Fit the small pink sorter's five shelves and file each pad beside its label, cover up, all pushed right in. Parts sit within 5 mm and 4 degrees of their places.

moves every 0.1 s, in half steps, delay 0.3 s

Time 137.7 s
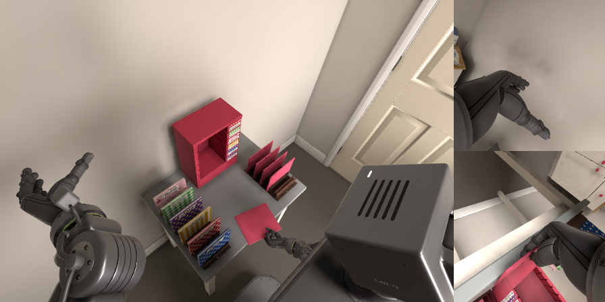C553 R563770345469522593418544463000t501543599i518535603m509548606r492533549l483532545e643692313 L441585303481512597595479521081t513510603i518411604m503411605r489410602l476412586e457606200

R498498499525500445500t502498500i501503500m500502499
R501498498529498436500t503498500i501504500m500503500
R499500497533494429500t508489503i502515501m499507500r500500502l500500501
R501500498536486424500t510480503i502525500m498510499r500499502
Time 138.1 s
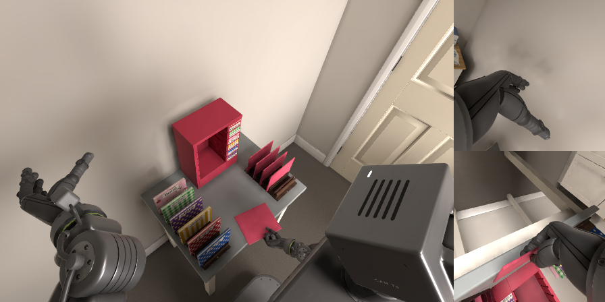C553 R563770345472520594426558466000t498540600i518536603m509550606r492533549l483532545e642692308 L441585303481512597595479521081t513510603i518411604m503411605r489410602l476412586e457606200

R500500496540474424500t512474504i499533496m498513499r499501505l500501503
R502500496541462426500t507483502i499523498m498509499r499501505
R502500496542452435500i499507501m498505500r499501504l500500502
R501500498540444445500r500501504l500500502
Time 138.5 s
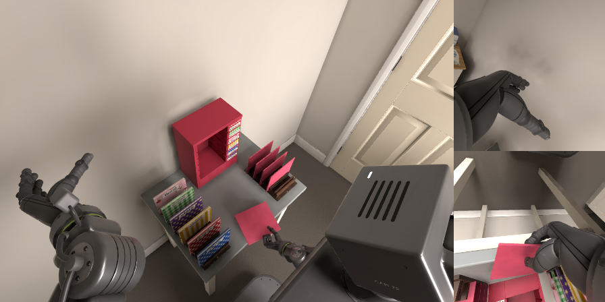C553 R563770345475512596453585477016t507526603i520553604m508558606r492533551l483532546e638695297 L441585303481512597595479521081t513510603i518411604m503411605r489410602l476412586e457606200

R501500498536440461500i501495502r500501504
R503500499529438473500
R502500501517440485500
R500500500509446493500t501500500
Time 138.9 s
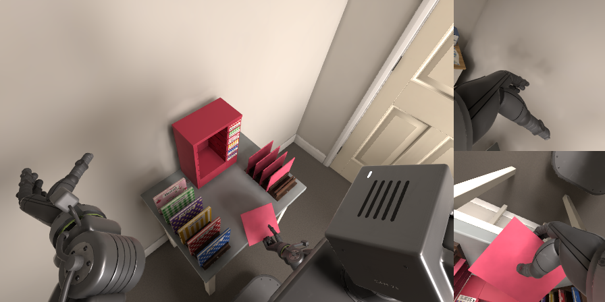C553 R562770344454503589489599491040t512514604i519568605m505565605r492534555l482533549e637695298 L441585303481512597595479521081t513510603i518411604m503411605r489410602l476412586e457606200

R500500500503456497500r500500499
R503500499500468500500
R503500499500480500500r500500498
hold
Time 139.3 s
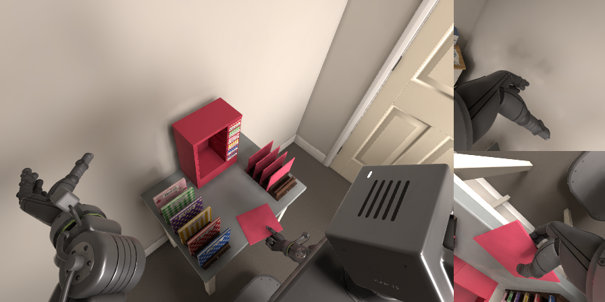C553 R561770343429500570500600500039t512513604i520565605m505565605r491535558l482533550e641693306 L441585303481512597595479521081t513510603i518411604m503411605r489410602l476412586e457606200

hold
R502500501r500499499
hold
hold
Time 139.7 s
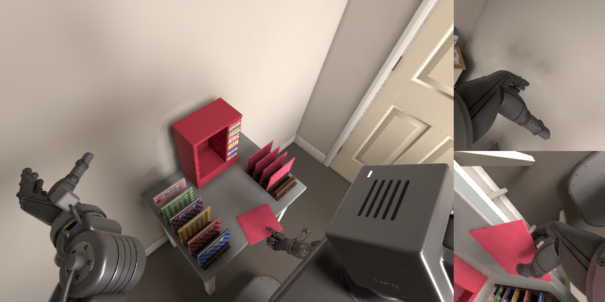C553 R561770343421500562500600500039t513514604i520565605m505565605r492535556l482533550e643692311 L441585303481512597595479521081t513510603i518411604m503411605r489410602l476412586e457606200

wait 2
R504500500500502500500t500504500i500495500m500495500
R507500499502504501500
R508500497502506501500t500504500i500495500m500495500
R509500495502506501500t500504500i500495500m500495500
Ri500495500m500495500
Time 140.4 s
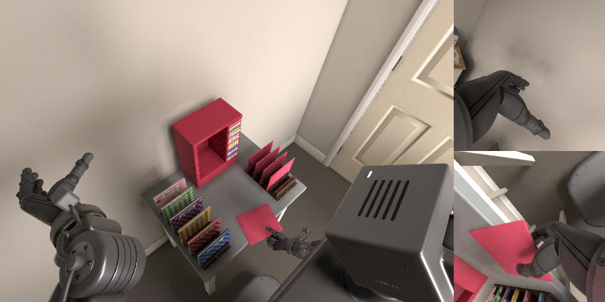C553 R561770343421500562500600500037t513514604i520564605m505564605r492534556l482533550e643692311 L441585303481512597595479521081t513510603i518411604m503411605r489410602l476412586e457606200

R506500496t500503500i500495500m500495500
R505500498500502500500t500503500i500495500m500495500
Rt500503500i500495500m500495500
Rt500504500i500495500m500495500
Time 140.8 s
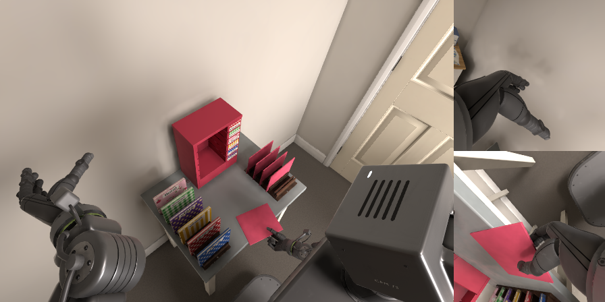C553 R562770342423499564500600501026t513519604i520557605m505557605r492534556l482533550e643692310 L441585303481512597595479521081t513510603i518411604m503411605r489410602l476412586e457606200

Rt500504500i500495500m500494500
Rt500504500i500495500m500494500
Rt500504500i500495500m500494500
Rt500504500i500494500m500494500
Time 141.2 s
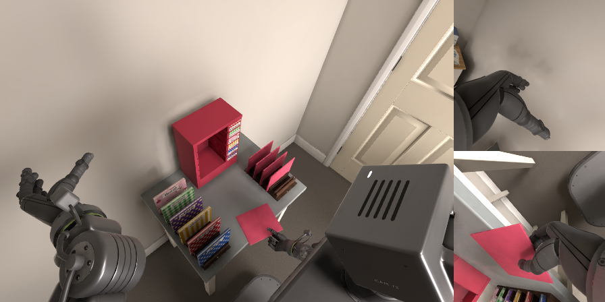C553 R563770342424499565500600501016t513522604i520551605m505551606r492534556l482533550e643692309 L441585303481512597595479521081t513510603i518411604m503411605r489410602l476412586e457606200

Rt500504500i499495500m500499499
Rt499504500
Rt499504500
Rt500501500i500497499m500499500
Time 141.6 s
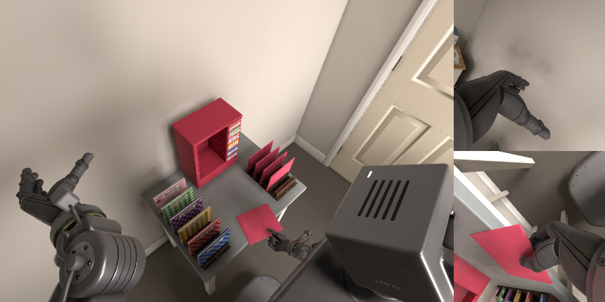C553 R563770342424500565500600500006t513527604i521546606m505545606r492534556l482533550e643692309 L441585303481512597595479521081t513510603i518411604m503411605r489410602l476412586e457606200

Rt501507498i499493498m500496499r500500499
Rt502514495i497490496m499492497r500500497l500500498
Rt502520491i496488495m499491495
Rl501500498
